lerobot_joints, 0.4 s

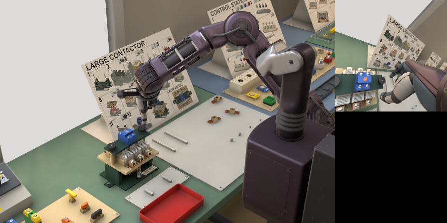R joints 137 -1 -132 93 107 -71 114, 515 7 188, -1 0 -100, 78 -63 -1, 27, tips 13 12 105, 13 65 105, 5 37 63, -8 34 56, -18 33 50. Torso joints 606. Base. Camera -394 896 979, 58 -63 -52, -74 -67 -1
{"j1.pos": 137.3, "j2.pos": -0.8, "j3.pos": -132.3, "j4.pos": 92.6, "j5.pos": 106.5, "j6.pos": -70.7, "j7.pos": 113.9, "grip.pos": 33, "thumb_x.pos": 12.7, "thumb_y.pos": 11.8, "thumb_z.pos": 104.5, "index_x.pos": 13.1, "index_y.pos": 65.4, "index_z.pos": 105.2, "middle_x.pos": 4.7, "middle_y.pos": 36.6, "middle_z.pos": 62.5, "ring_x.pos": -8.5, "ring_y.pos": 34.0, "ring_z.pos": 55.6, "little_x.pos": -18.2, "little_y.pos": 33.1, "little_z.pos": 50.0, "t1.pos": 606.4, "forward.pos": 0.0, "left.pos": 0.0, "turn_left.pos": 0.0}

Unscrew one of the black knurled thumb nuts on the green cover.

{"j1.pos": 130.8, "j2.pos": -1.4, "j3.pos": -134.7, "j4.pos": 87.5, "j5.pos": 104.0, "j6.pos": -72.9, "j7.pos": 118.5, "grip.pos": 31, "thumb_x.pos": 12.7, "thumb_y.pos": 13.3, "thumb_z.pos": 104.5, "index_x.pos": 13.1, "index_y.pos": 65.7, "index_z.pos": 105.2, "middle_x.pos": 5.7, "middle_y.pos": 36.6, "middle_z.pos": 62.5, "ring_x.pos": -8.5, "ring_y.pos": 33.1, "ring_z.pos": 55.6, "little_x.pos": -17.2, "little_y.pos": 33.1, "little_z.pos": 50.0, "t1.pos": 606.2, "forward.pos": 0.2, "left.pos": 0.1, "turn_left.pos": 0.0}
